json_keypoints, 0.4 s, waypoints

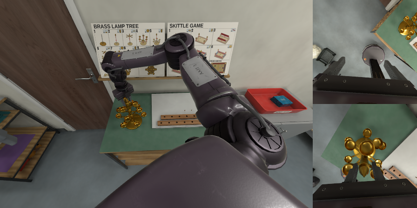R 581 -177 243, 0 0 -100, 14 -99 0, 39. L 416 233 502, 0 0 -100, 0 -100 0, 110. Base. Head -39 50. Camera 117 -48 755, 50 -40 -77, -62 -78 0
{"right": {"points": [581.1, -177.1, 363.1, 577.2, -148.3, 243.0, 585.2, -206.2, 243.1]}, "left": {"points": [415.9, 232.5, 621.6, 415.6, 167.6, 501.5, 415.7, 297.6, 501.6]}, "base": [0.0, 0.0, 0.000], "head": [-0.674, 0.872]}

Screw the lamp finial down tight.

{"right": {"points": [582.0, -177.0, 363.9, 557.1, -161.5, 243.9, 606.7, -192.6, 243.9]}, "left": {"points": [415.4, 232.8, 622.4, 415.2, 168.0, 502.4, 415.2, 298.0, 502.5]}, "base": [0.0, 0.2, 0.000], "head": [-0.669, 0.871]}
